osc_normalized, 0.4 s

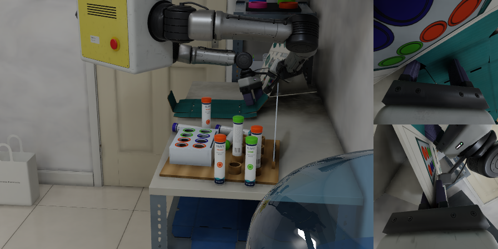R 609 -209 1016, 60 72 -34, -54 68 49, 7. L 581 -123 888, 2 -36 -93, -100 -7 1, 63. Base. Camera -1097 -1389 1528, 67 66 -34, 70 -71 0

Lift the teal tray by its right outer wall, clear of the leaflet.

[0.003, 0.000, 0.002, 0.000, 0.000, 0.000, 1.00, -0.012, -0.012, 0.001, 0.001, 0.000, 0.008, -0.28, 0.000, 0.000, 0.000]
